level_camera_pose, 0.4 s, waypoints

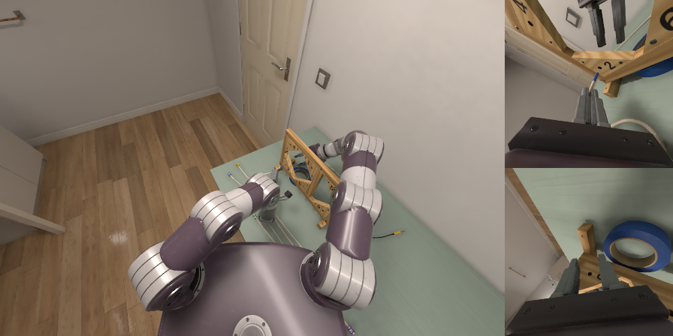R 240 734 581, -64 73 24, 40 58 -71, 36. L 111 741 506, 22 2 97, 35 93 -10, 4. Base. Head 0 54. Camera 822, 0 81 59, 100 0 0
R560684395436573524540558429036 L528685376522502597535593490004 B500500500 E500500

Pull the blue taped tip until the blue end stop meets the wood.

R558684395436573524540558429026 L529685377523501597535593490000
